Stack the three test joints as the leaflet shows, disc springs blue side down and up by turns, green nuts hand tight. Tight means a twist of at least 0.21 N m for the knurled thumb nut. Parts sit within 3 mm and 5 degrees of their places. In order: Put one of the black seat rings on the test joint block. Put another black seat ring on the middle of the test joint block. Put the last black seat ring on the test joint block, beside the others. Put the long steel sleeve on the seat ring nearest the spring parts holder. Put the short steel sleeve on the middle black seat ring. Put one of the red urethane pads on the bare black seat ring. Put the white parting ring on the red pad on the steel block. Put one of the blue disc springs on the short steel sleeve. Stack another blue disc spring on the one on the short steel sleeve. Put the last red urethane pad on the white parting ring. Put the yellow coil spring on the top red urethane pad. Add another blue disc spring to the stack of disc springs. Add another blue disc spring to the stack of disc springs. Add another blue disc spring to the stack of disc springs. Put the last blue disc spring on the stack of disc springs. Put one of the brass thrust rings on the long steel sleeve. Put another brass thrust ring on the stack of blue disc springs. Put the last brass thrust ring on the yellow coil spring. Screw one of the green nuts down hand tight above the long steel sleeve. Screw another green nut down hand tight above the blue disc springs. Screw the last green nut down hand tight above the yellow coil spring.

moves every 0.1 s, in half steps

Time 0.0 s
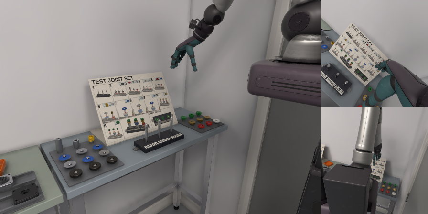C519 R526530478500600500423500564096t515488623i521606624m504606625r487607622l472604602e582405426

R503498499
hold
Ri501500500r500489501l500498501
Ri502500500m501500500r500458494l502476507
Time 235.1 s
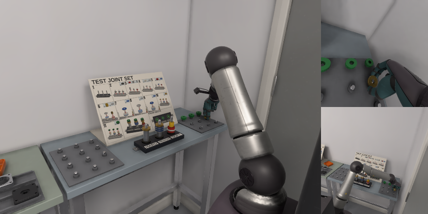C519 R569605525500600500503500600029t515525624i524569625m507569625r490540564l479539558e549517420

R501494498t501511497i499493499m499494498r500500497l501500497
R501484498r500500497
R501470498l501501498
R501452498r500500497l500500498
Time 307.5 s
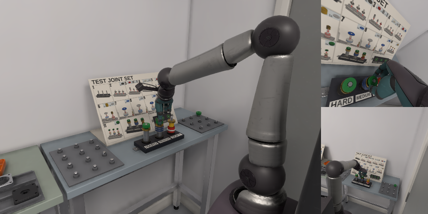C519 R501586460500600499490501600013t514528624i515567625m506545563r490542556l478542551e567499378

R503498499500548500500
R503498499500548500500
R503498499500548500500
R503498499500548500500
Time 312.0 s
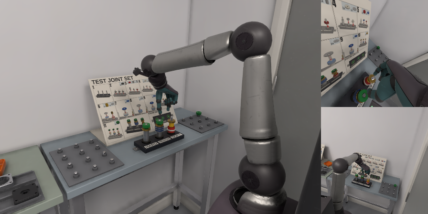C519 R508576470500600500560500580027t515518624i515576625m506544575r490540566l479539559e558501389

R585490608500474500500
R587496609502470501500
R587498609502466501500
R587498609502464501500
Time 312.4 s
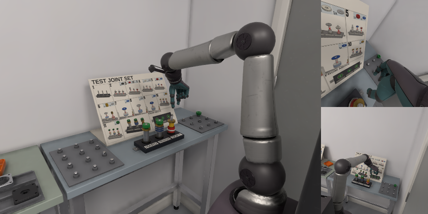C519 R522575488500600500546500589027t515518624i515576625m506544575r490540566l479539559e561501391

R585498608500462500500e525510542
R584498610502462501500e529514551
R584500610502462501500e533518561
R584500610502462501500e538522567
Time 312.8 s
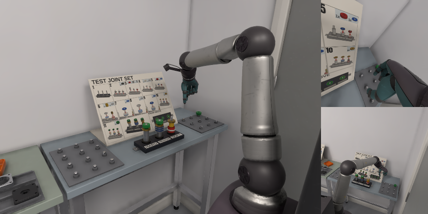C519 R534575505500600499528501596027t515518624i515576625m506544575r490540566l479539559e565504400

R585502608502464501500
R585510608502466501500
R582522606502468501500
R575548595502472501500
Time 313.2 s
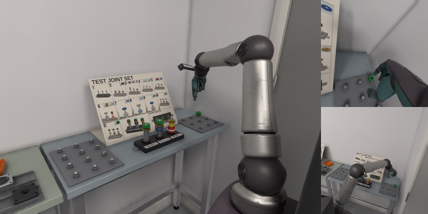C519 R550576526500600499505501600027t515518624i515576625m506544575r490540566l479539559e573509413

R565572581502476501500
R546588555
R528592534
R513576513
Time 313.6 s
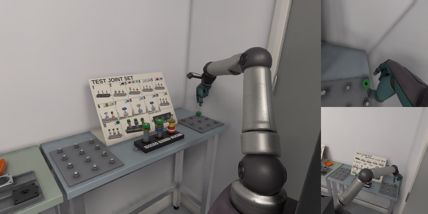C519 R559590537500600499494501600027t515518624i515576625m506544575r490540566l479539559e579518425

R505558503
R501530498
R499514497
hold
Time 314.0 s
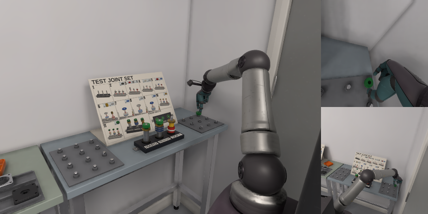C519 R560597538500600499494501600027t515518624i515576625m506544575r490540566l479539559e579520427

hold
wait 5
R498496496
hold
hold
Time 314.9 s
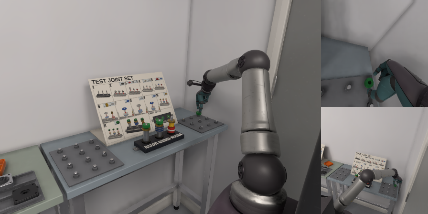C519 R559597538500600500494500600027t515518624i515576625m506544575r490540566l479539559e579519427

hold
hold
R500510496
R500522496
R500532496
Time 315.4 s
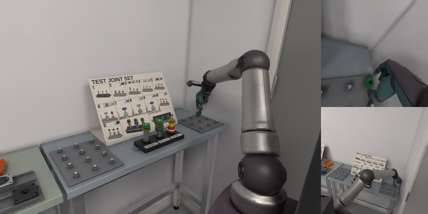C519 R559599538500600500494500600027t515518624i515576625m506544575r490540566l479539559e579520427

R499530497
R501520498
hold
hold
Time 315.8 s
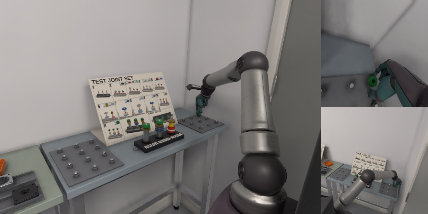C519 R559603538500600500494500600027t515518624i515576625m506544575r490540566l479539559e579521428

hold
Rt500506500i500494500
Rt500501500i500498500
Rt500506499i500494499m500500498r500500499l500500499
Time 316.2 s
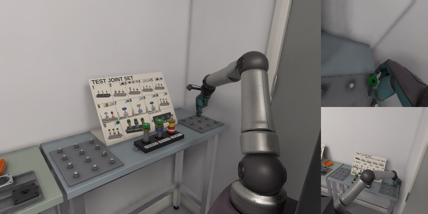C519 R559603538500600500494500600022t515521624i515572625m507544575r490540566l479539559e579521428

Rt500503500i500495500m499500500r500500501l500499500
Ri500496500l500500501
Rt500502501i500497501m500500501r500500501l500500501
Rt500502501i500496500
Rt500503500i500499500
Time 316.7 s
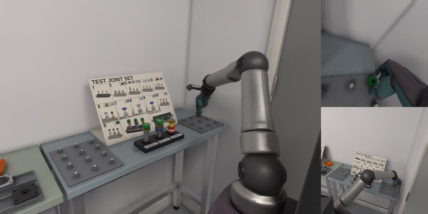C519 R559603538500600500494500600016t515525625i515568626m506544574r490540566l478539560e579521428

Rt500501499i500497499
Rt500505499i501493499m500500499r500500499l501500499
Rt500509498i501489497m500500497r500500497l501500497
Rt500512498i501488497
R499496497m500500497r500500497l501500497
R501488498t501511497i502488497m500500497r500500497l501500497
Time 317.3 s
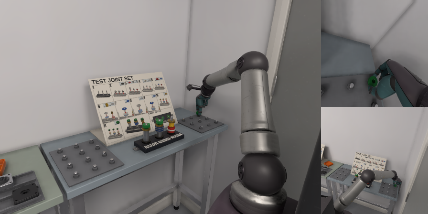C519 R559603538500600500494500600014t515526624i515566625m506544571r490540563l479539557e579521428

R501476498m500500497r500500497e508498495
R502454497m500500497r500500497l500500498
R499434494500498500500m500500497r500500497l500500498
R491406485500490500500
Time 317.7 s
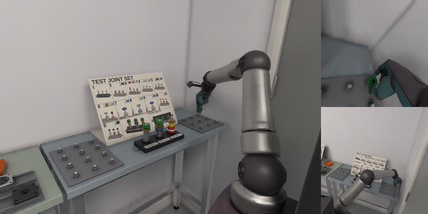C519 R559597538500600500494500600014t515526624i516566625m507544567r490540560l479539554e580519427

R482388472500482500500m500500497r500501497l500501498
R470388450500470500500
R457402430500460500500
R448430417500454500500m500501498r500501499l500501499
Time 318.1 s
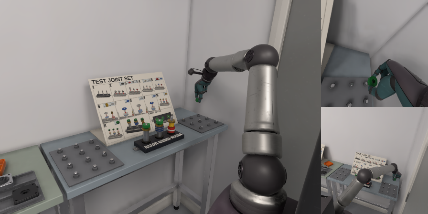C519 R555580531500600500479500598014t515526624i516566625m507544564r490541557l479540552e582514419

R442454411500452500500
R442476411500452500500
R444488413500452500500r499501499l500501499
R446496414500452500500e525486461
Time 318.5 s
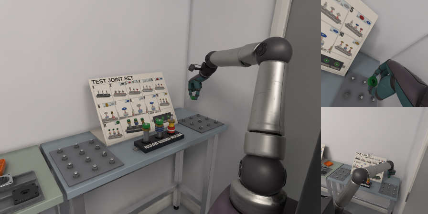C519 R545574516500600500453500588015t515526624i516566625m507545563r490542556l478541551e585509409

R445498415497452501500e524488466
R445498415497454501500e522490469
R444498413499454502500
R442500409499454502500
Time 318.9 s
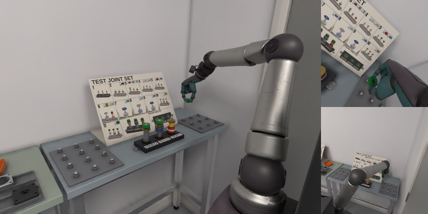C519 R536574502501600500431500572015t515526624i516566625m507545563r490542556l478542551e589507403

R439500405500452500500
R433500396500454500500
R429502391500458500500
R431508392497468501500
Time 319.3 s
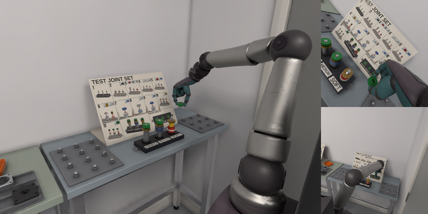C519 R524574485501600500414500551015t515526624i516566625m507545563r490542556l478542551e589504397

R438516404497480501500t502511498i501489497r500501500
R455522429
R472526454
R490518479
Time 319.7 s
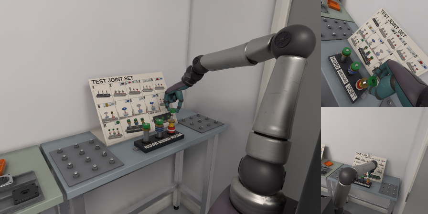C519 R515577472501600500410501543015t516526624i515566625m507545563r490543556l478542551e586502391

R496510491
hold
hold
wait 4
R502500501
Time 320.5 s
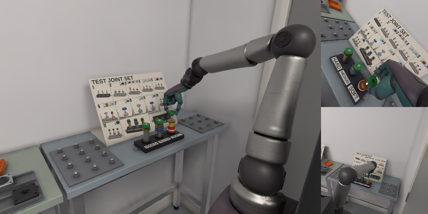C519 R515579471500600499410501543015t516526624i515566625m507545563r490543556l478542551e586502391

hold
hold
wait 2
R502502501
R500506500
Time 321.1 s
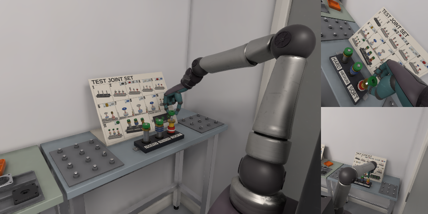C519 R515579471500600499410501543015t516526624i515566625m507545563r490543556l478542551e586502391

R500510500
R501512498
R501512498
R503512499
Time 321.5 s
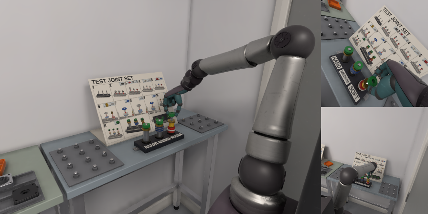C519 R515581471500600499410501543015t516526624i515566625m507545563r490543556l478542551e586502392

R500512500t500511497
R500512500
R501512498
R501512498
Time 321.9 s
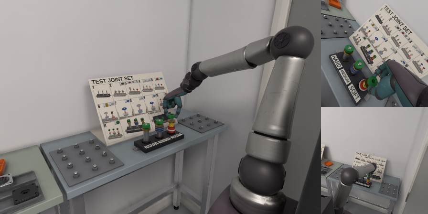C519 R515583471500600499410501543015t516526624i515566625m507545563r490543556l478542551e587503393

hold
R503504499
hold
hold
R521502504t500508498i501491498
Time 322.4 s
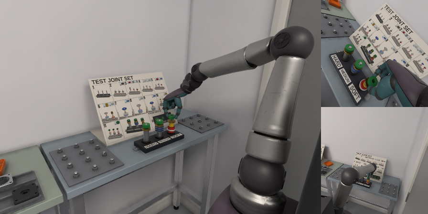C519 R515584471500600499410500543015t516526624i515566625m507545563r490543556l478542551e587503394

R538504507t500503500i500497500e520504498
R550504508t500498500i500501500
R553504503t499494500i500499499
R545502488t499493500i501498499
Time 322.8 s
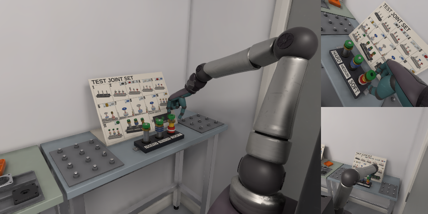C519 R521584473500600500410500543020t516526624i514575626m507545563r490543556l478542551e590503393

R535500475t500496500
R521500463
R506502457i502494499e477486455
R488502455i502494499e465486459
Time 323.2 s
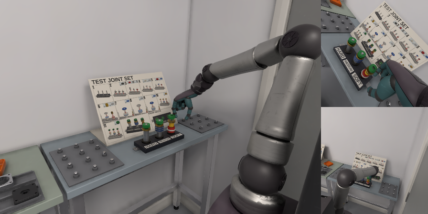C519 R526584469500600500410500545021t516522624i514571625m507545563r490543556l478542551e589501386

R474502460i502498500e464488468
R465502473i501504501
R461502490i501507501
R462504507i500510502
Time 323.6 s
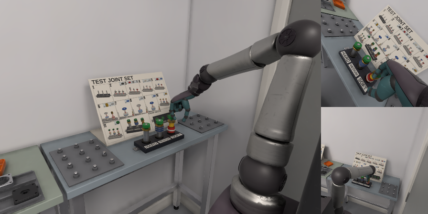C519 R521584464500600500410500543018t516522624i517563624m507545563r490543556l478542551e584500382

R467502522i499511502
R480502535i498511502
R493500541i498511501
R513500544
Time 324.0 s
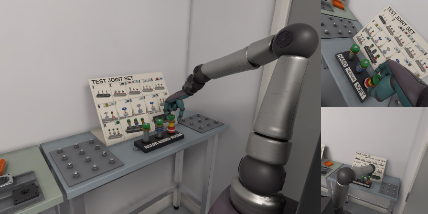C519 R516585468500600499410501543024t516522624i517576626m507545563r490543556l478542551e586502390

R525500535
R535500520i498498500
R537498505i499496500
R535498489i499494499
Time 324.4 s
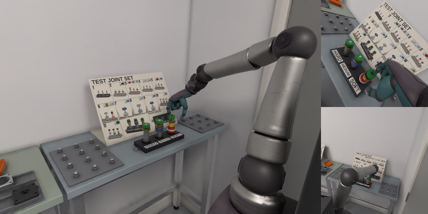C519 R521585473500600499410500543026t516522624i514580626m507545563r490543556l478542551e588503392

R531500477i501492499
R521500466i501490499
R508500458500498500500i502489499
R490500456i502490499
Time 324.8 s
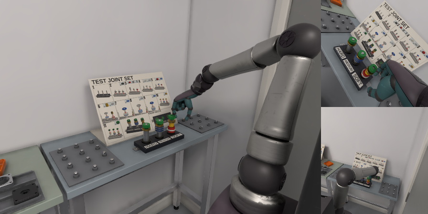C519 R526585469500600500410500544022t516522624i514572625m507545563r490543556l478542551e587501386

R474502460i502495500
R464502475
R460502489i501504501
R462502504i500507501
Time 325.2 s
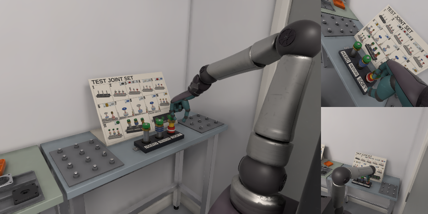C519 R521585464500600500410500543017t516522624i516562624m507545563r490543556l478542551e584500383

R468502520i499510502
R480500535i498512502
R493500541i498512502
R511498542i498510501
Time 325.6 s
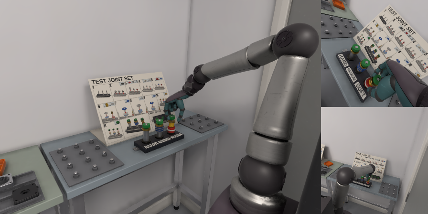C519 R516585467500600499409500542022t516522624i517573626m507545563r490543556l478542551e586502389

R526500538i498504500
R534500521i498498499
R538500507i498495499
R537498490i499494499
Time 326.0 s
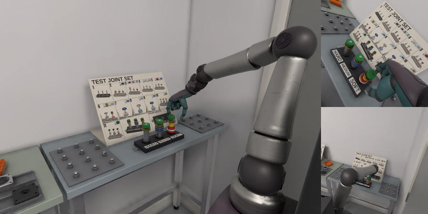C519 R520585473500600499410500543026t516522624i514580626m507545563r490543556l478542551e588503392

R533498478i501492500
R520500465i501491500
R505500458i502490499e488490459
R488500455i502491499e484490466
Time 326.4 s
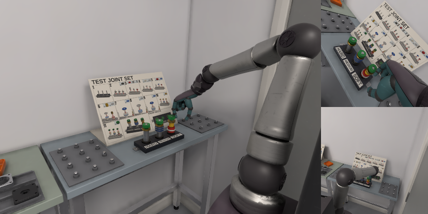C519 R526585469500600500410500544021t516522624i514571625m507545563r490543556l478542551e587501386

R474502460i501497499e484494476
R464502475i501502501
R461502490i500505501
R462502507i500508502
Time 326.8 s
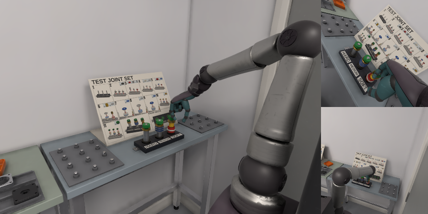C519 R521585464500600500410500543017t516522624i516563624m507545563r490543556l478542551e585500383

R467500522i499510502
R479500534i499512502
R492500540i498512502
R501498536i498514502
